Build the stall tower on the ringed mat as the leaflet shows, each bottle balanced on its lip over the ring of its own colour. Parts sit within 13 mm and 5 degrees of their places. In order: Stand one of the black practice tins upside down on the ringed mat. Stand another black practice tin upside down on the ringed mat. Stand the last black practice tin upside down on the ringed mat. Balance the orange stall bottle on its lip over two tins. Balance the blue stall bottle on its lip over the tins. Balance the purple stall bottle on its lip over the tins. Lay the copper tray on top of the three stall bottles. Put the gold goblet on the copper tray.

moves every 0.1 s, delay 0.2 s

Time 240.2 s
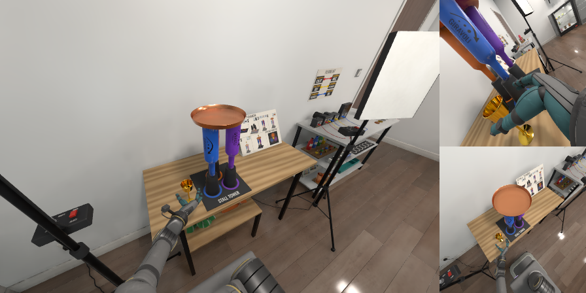C534 R466641358467514593594510532080t513490603i518589604m503590605e473585247

R490513530
R490512530
R492508526
R494505521
R496503514
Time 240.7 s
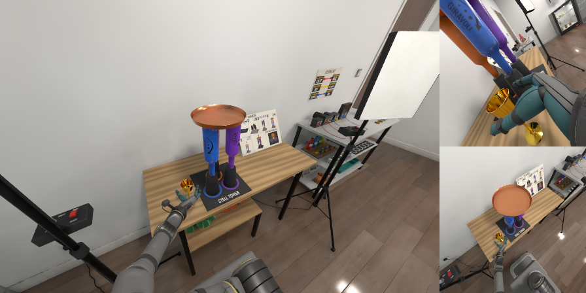C534 R463645367467514593594510532080t513490603i518589604m503590605e467591253

hold
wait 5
R501499500
hold
hold
R501500501
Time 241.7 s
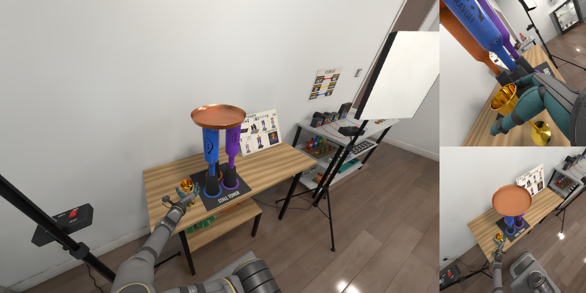C534 R461646371467514593594510532080t513490603i518589604m503590605e464594257

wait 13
Rt500507502i500498501m500498500
Rt500510502i499495501m500495500
hold
Rt500506500i500495500m500495500
Rt500504500i500495500m500495500
Rt500503500i500496500m500495500
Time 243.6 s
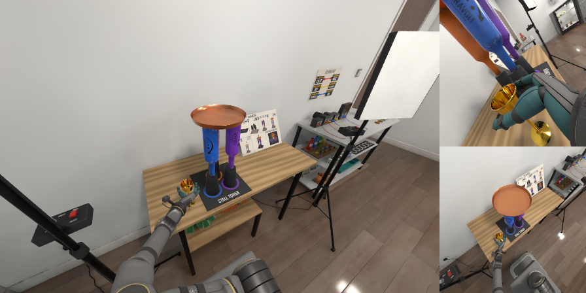C534 R462646372467514593594510532075t513498605i518584605m503586605e464594257

Rt500504500i500495500m500495500
Rt500504500i500495500m500495500
Rt500504500i500495500m500495500
Rt500504500i500495500m500495500
Rt500504500i500495500m500495500
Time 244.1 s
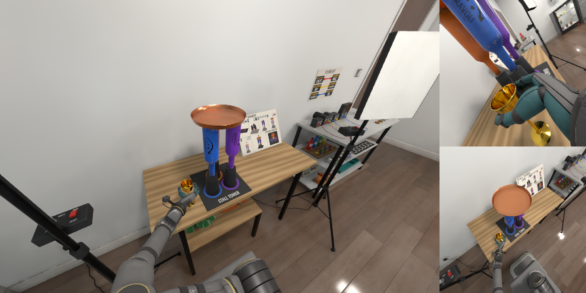C534 R462646372467514593594510532061t513504605i518577605m503579605e464594257

Rt500504500i500495500m500495500
Rt500504500i500495500m500495500
Rt500499500i500501500m500495500
Ri500501500m500498500
Rt500506500i500496500
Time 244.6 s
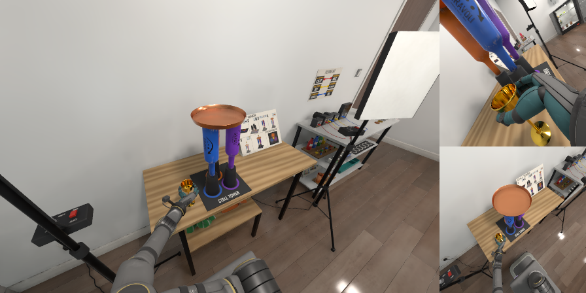C534 R462646372467514593594510532051t513507605i518571605m503571605e464594257

Rt501514499i500491499m500498499
Rt501519498i500489499m500496499
R501499501t501517498m500495499
R501493501t501517498i500488499m500493499
R501485501
R501478500
R501473501
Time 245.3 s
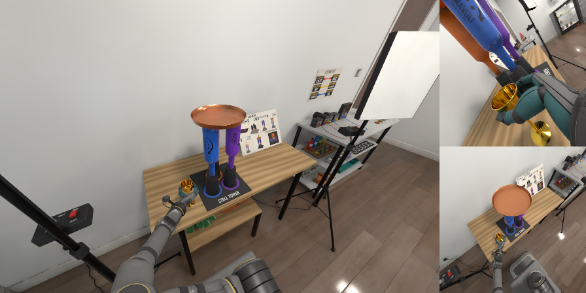C534 R462645372467514593594510532048t512509605i518569605m503570605e464593257

R501473501
R501475501
R500483501
hold
hold
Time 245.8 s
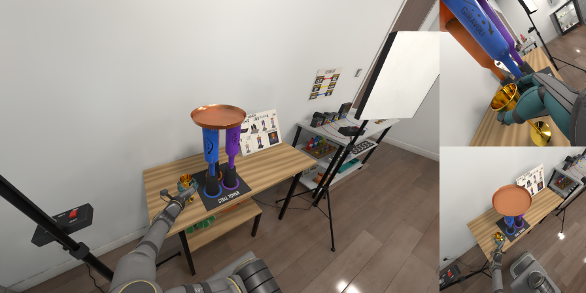C534 R462635371467514593594510532047t512509605i518569605m503570605e469586256

hold
hold
R501485500
R501470500500500501500
R501452500501500501500
